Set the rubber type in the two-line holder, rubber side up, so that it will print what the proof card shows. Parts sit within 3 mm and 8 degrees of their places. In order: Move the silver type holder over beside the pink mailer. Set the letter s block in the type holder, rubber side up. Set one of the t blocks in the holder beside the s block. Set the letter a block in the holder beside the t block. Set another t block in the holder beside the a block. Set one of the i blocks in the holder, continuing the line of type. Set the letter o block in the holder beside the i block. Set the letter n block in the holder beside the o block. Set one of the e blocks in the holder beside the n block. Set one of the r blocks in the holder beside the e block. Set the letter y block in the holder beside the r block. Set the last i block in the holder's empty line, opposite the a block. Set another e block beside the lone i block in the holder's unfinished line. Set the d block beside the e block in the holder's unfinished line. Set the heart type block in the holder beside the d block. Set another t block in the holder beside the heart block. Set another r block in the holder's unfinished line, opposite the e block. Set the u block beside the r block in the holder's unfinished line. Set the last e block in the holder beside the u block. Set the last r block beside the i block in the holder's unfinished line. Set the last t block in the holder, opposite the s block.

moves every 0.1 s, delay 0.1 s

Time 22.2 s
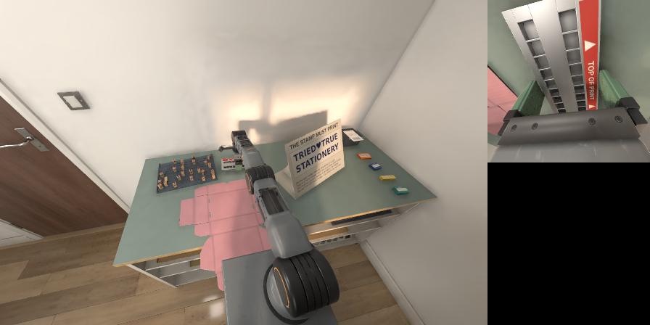C546 R490681422495600499488501599094e515619342 E489546

R500506500e500515499
R500506499e499518499
R500506499e500516499
Re500509500
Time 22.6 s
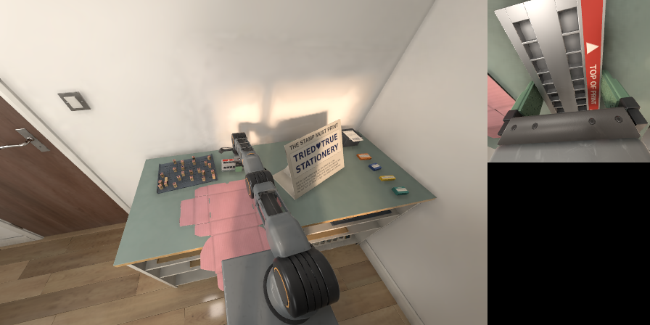C546 R490684422495600499488500599094e515627341 E489546

hold
hold
hold
R500500500500500500486
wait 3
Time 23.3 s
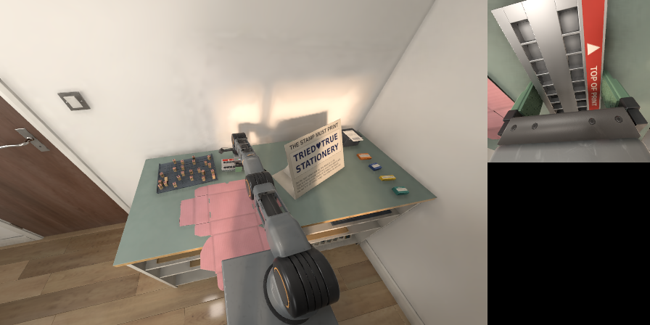C546 R490684422495600499488500599094e516627341 E489546

hold
hold
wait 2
R500497500e501493502
R500493500e498484503
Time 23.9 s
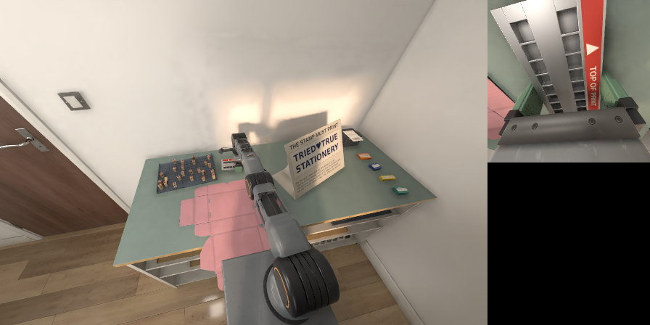C546 R490684422495600499488500599092e515626341 E489546

R500486500e499474503
R500479500
R502477496
R503475491501500500500
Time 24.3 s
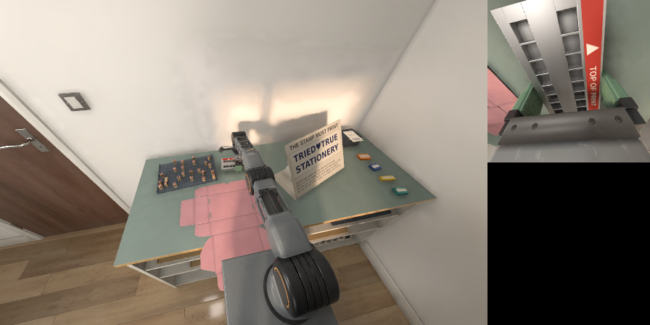C546 R490681421495600499488501599092e515618342 E489546

R503469481501501500500
R502466472
R498472461500504500500
R491483451500509500500
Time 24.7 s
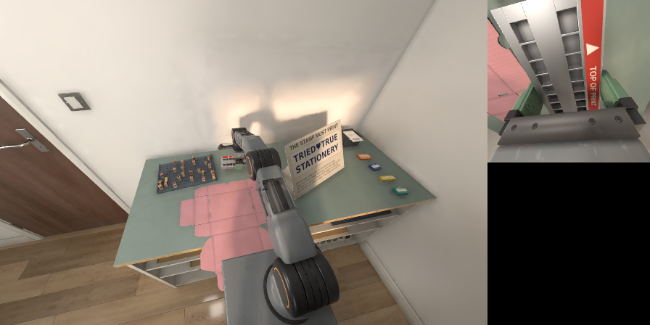C546 R491669412495600500490499599092e516584335 E489546

R482491444499514499500
R475495442499517500500
R470497448499519500500
R467497457499519500500
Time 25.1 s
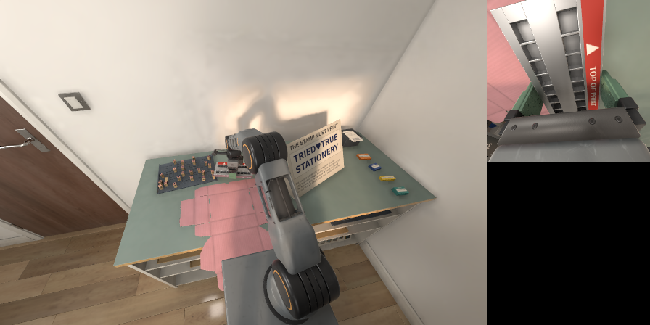C546 R485666390495600501509499600092e513569325 E489546

R465497465499519500500
R464498470500520500500
R463498472500520500500
R464497472499519500500
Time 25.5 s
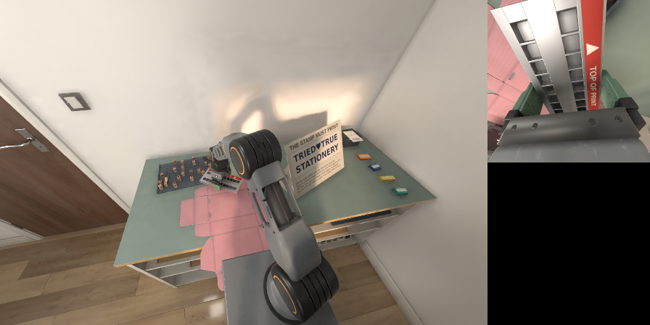C546 R468666372496600503542499591092e504563315 E489546

R464497473500519500500
R462497474500519501500
R458498478500519501500
R453497483500520500500
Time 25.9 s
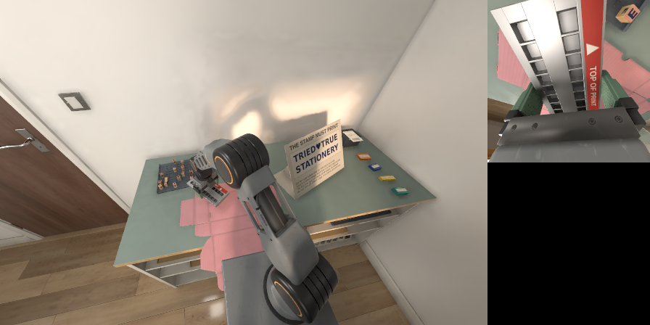C546 R452666360496600503567500574092e496564309 E489546

R448497485500520500500
R445498485500520501500
R444498483500520501500
R444498480500519500500
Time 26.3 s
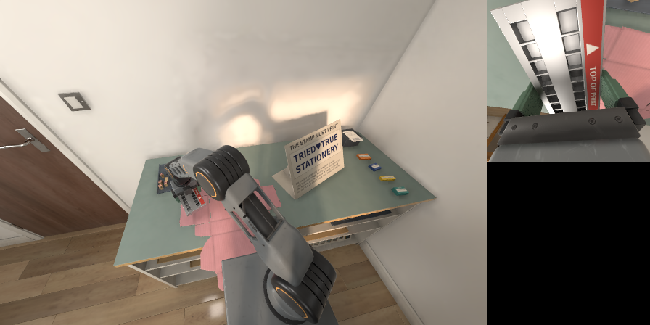C546 R432666354498600504585500553092e487570307 E489546

R448503479500518500500
R454511479500516501500
R467519483500512501500
R479525489500507501500
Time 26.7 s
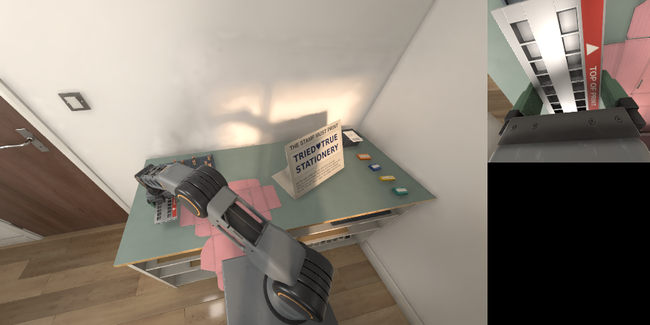C546 R409669345499600505596499528092e475584303 E489546

R490523495500503501500
R498515499500501500500
R501509500
R501509500
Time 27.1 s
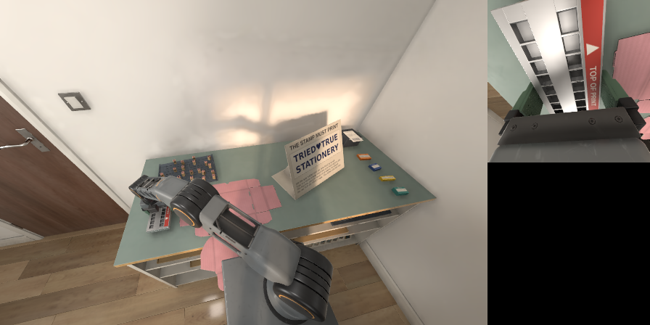C546 R403680341499600505598500521092e470594302 E489546

R501508500
hold
hold
hold
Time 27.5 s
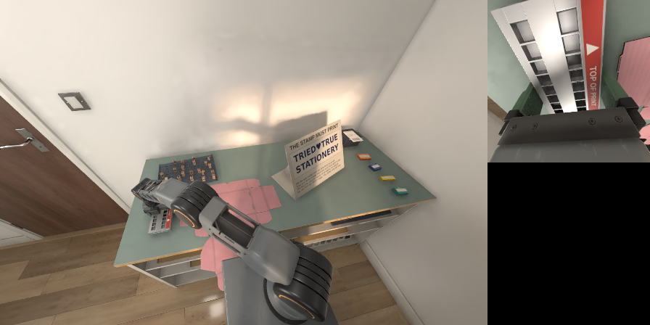C546 R403683341499600505598500521092e470596303 E489546

hold
hold
hold
R501496500
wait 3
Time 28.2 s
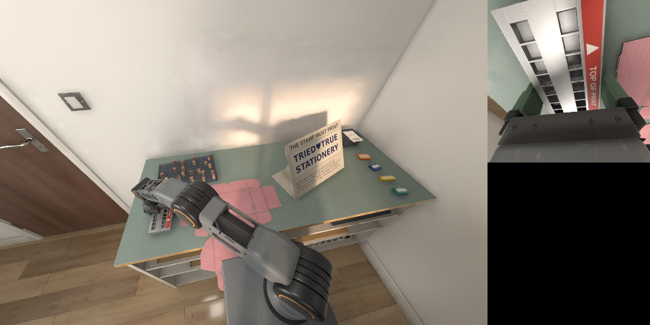C546 R403683342499600505598500521092e470596303 E489546

R500498500
R500500500
R500502500
R501503500
R501503500
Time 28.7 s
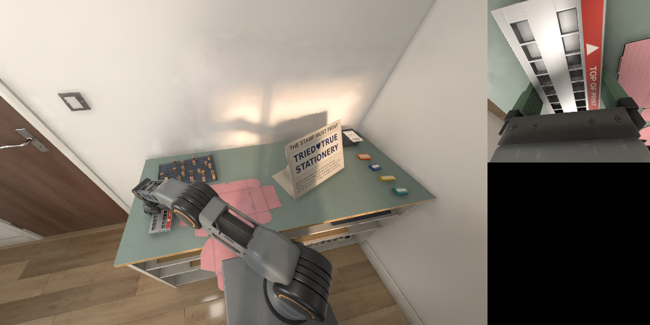C546 R403685342499600505598500521092e470597303 E489546

R501503500
R500504500
R500497500
hold
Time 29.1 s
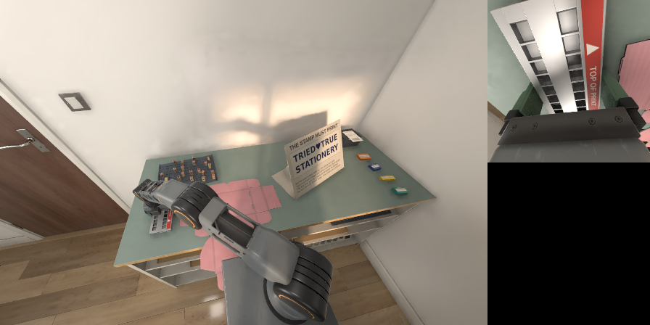C546 R403685342499600505598500521092e470597303 E488546

hold
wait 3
R501500500500500500510
hold
R501497500
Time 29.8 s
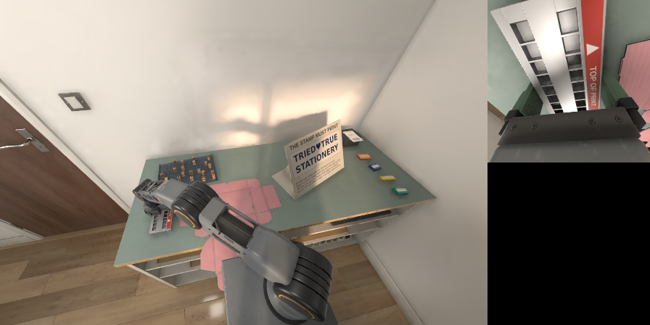C546 R403685342499600505598500521092e470597303 E489546

R501492500
R500482500
R501473499
R503472501
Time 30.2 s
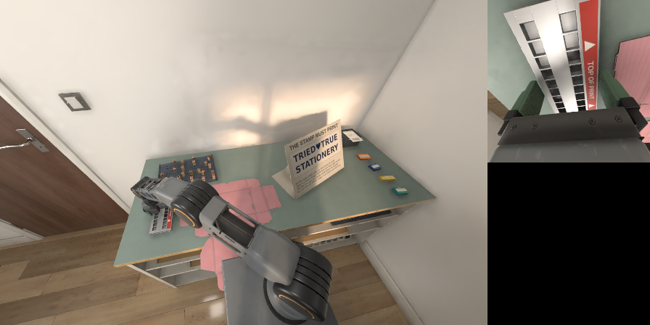C546 R403678342499600505598500521094e471593302 E489546

R508477505500497500500
R517476512500493500500
R528466519500489499500
R540452525499485499460
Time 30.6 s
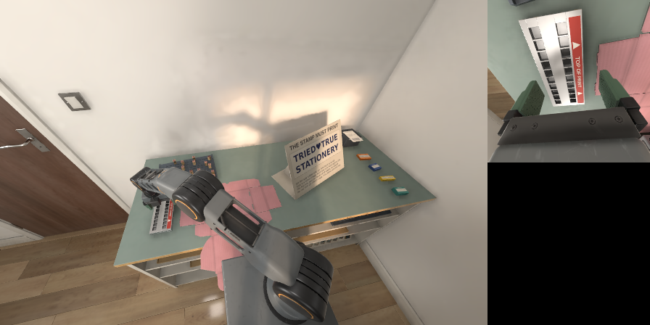C546 R409668346499600505596500528094e474586303 E489546

R549442527499482499460
R554436527500480499460
R557433525500479498500
R557434522499478498460
